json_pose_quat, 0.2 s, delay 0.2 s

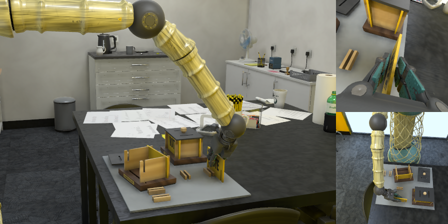R 926 -316 74, 21 62 -76, 95 -33 0, 24. Camera -102 -1468 635, 56 80 -24, 82 -57 1
{"arm": {"position": [0.926, -0.316, 0.074], "rotation": [0.202, -0.763, -0.544, -0.284], "gripper": 0.024}}

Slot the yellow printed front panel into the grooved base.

{"arm": {"position": [0.926, -0.317, 0.074], "rotation": [0.203, -0.763, -0.544, -0.284], "gripper": 0.000}}
